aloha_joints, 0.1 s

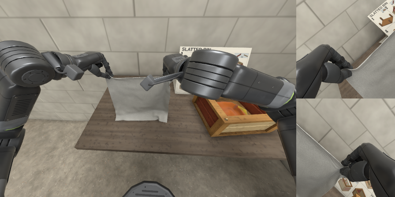R joints 101 30 -65 127 39 -100 65, 500 -54 254, 49 -2 -87, 85 22 48, 0, tips 16 42 124, 24 51 126, 3 45 124, -10 43 56, -22 42 51. L joints 70 50 -25 127 57 -81 35, 512 187 253, 43 -21 -88, -82 30 -48, 0, tips 16 -39 125, 25 -49 125, 6 -47 126, -11 -43 56, -22 -42 51. Torso joints 184. Base. Head 3 35. Camera 162 5 469, 71 4 -70, 5 -100 -1
[1.213, 0.876, -0.439, 2.217, 0.995, -1.406, 0.613, 0.00, 0.016, -0.039, 0.125, 0.025, -0.049, 0.125, 0.006, -0.047, 0.126, -0.011, -0.043, 0.056, -0.022, -0.042, 0.051, 1.760, 0.522, -1.142, 2.218, 0.681, -1.753, 1.143, 0.00, 0.016, 0.042, 0.124, 0.024, 0.051, 0.126, 0.003, 0.045, 0.124, -0.010, 0.043, 0.056, -0.022, 0.042, 0.051, 0.184, 0.000, 0.000, 0.000, 0.050, 0.618]

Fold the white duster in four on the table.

[1.202, 0.849, -0.465, 2.161, 0.957, -1.366, 0.578, 0.00, 0.017, -0.063, 0.116, 0.020, -0.037, 0.120, 0.005, -0.037, 0.119, -0.011, -0.043, 0.056, -0.022, -0.042, 0.051, 1.730, 0.532, -1.158, 2.170, 0.642, -1.690, 1.113, 0.00, 0.017, 0.062, 0.116, 0.021, 0.039, 0.121, 0.005, 0.037, 0.119, -0.010, 0.043, 0.056, -0.022, 0.042, 0.051, 0.184, 0.000, 0.000, 0.000, 0.052, 0.617]
